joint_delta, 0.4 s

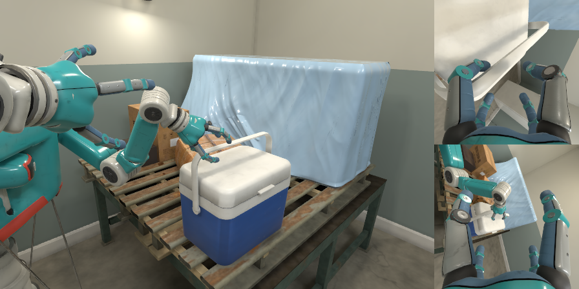R joints 66 44 6 99 111 -83 55, 464 -171 671, 13 97 -19, 95 -6 31, 126, tips 0 -73 123, 72 0 123, 0 72 123, -72 0 123. L joints 69 -7 -4 88 -34 -110 -100, 622 147 480, 69 37 -62, 3 84 54, 72, tips 0 42 123, 42 0 123, 0 -42 123, -42 0 123. Torso joints 314. Camera 647 -562 748, -3 94 -35, 100 4 2

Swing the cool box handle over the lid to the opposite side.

L544508436365549568391501t500500500i500500499m500499500r499500500
